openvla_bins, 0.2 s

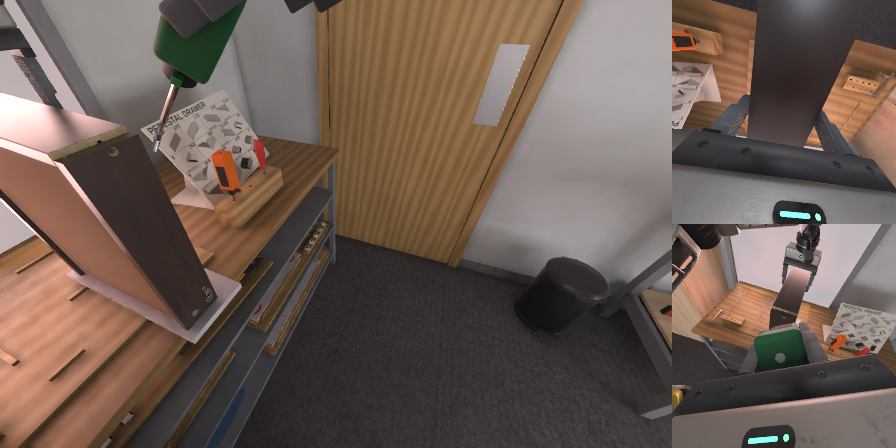R -101 -165 184, -90 19 40, 1 -89 46, 42. L -432 -143 343, -5 74 67, -38 61 -70, 87. Base. Camera 541, 0 -75 -66

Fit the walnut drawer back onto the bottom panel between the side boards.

128 128 128 128 128 128 74 128 127 129 129 128 128 152 128 128 128
